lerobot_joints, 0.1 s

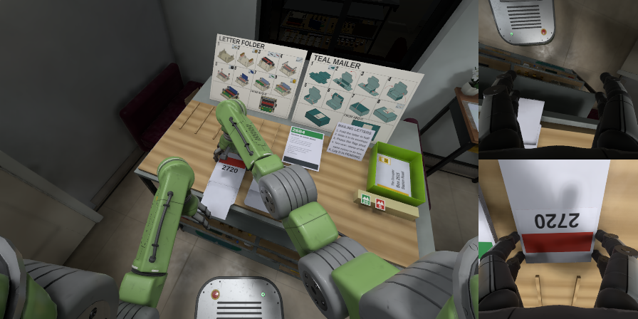R joints -24 24 56 10 36 -110 -12, 579 25 31, 0 0 -100, 31 95 0, 115, tips 19 -67 147, 18 65 146, -18 65 146, -18 -66 146. L joints -9 -57 88 74 50 -141 -33, 336 177 37, -8 9 -99, 10 99 8, 126, tips 18 74 147, 18 -74 147, -18 -74 147, -18 74 147. Torso joints 729. Base. Head 0 55. Camera 104 1 715, 57 0 -82, 0 -100 0
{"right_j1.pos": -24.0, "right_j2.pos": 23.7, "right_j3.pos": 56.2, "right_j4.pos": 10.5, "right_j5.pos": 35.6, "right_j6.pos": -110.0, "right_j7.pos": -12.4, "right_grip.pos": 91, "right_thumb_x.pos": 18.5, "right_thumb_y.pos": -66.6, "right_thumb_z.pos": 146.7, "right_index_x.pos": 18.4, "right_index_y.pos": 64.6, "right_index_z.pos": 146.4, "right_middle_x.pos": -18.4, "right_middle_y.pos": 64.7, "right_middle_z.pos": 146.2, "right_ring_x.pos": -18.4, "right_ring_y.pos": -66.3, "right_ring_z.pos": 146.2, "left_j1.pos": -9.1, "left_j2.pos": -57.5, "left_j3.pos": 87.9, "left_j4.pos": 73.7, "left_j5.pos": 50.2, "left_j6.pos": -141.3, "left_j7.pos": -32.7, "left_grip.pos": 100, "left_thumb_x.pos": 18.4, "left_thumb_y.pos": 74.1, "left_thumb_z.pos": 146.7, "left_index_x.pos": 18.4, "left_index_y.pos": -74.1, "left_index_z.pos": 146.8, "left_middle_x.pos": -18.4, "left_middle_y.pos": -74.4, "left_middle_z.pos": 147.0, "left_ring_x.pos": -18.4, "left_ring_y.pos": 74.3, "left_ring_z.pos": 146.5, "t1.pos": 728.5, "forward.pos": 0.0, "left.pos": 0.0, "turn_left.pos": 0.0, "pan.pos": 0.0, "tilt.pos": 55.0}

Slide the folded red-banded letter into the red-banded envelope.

{"right_j1.pos": -24.1, "right_j2.pos": 23.8, "right_j3.pos": 55.9, "right_j4.pos": 10.5, "right_j5.pos": 35.5, "right_j6.pos": -109.8, "right_j7.pos": -12.5, "right_grip.pos": 80, "right_thumb_x.pos": 18.5, "right_thumb_y.pos": -57.0, "right_thumb_z.pos": 148.6, "right_index_x.pos": 18.4, "right_index_y.pos": 47.8, "right_index_z.pos": 149.0, "right_middle_x.pos": -18.4, "right_middle_y.pos": 46.8, "right_middle_z.pos": 148.9, "right_ring_x.pos": -18.4, "right_ring_y.pos": -48.2, "right_ring_z.pos": 149.1, "left_j1.pos": -10.0, "left_j2.pos": -52.1, "left_j3.pos": 88.6, "left_j4.pos": 67.7, "left_j5.pos": 50.4, "left_j6.pos": -141.3, "left_j7.pos": -30.2, "left_grip.pos": 100, "left_thumb_x.pos": 18.4, "left_thumb_y.pos": 74.0, "left_thumb_z.pos": 146.8, "left_index_x.pos": 18.4, "left_index_y.pos": -73.9, "left_index_z.pos": 147.0, "left_middle_x.pos": -18.4, "left_middle_y.pos": -74.3, "left_middle_z.pos": 147.1, "left_ring_x.pos": -18.4, "left_ring_y.pos": 73.9, "left_ring_z.pos": 146.6, "t1.pos": 728.4, "forward.pos": 0.1, "left.pos": 0.1, "turn_left.pos": 0.0, "pan.pos": 0.0, "tilt.pos": 55.0}
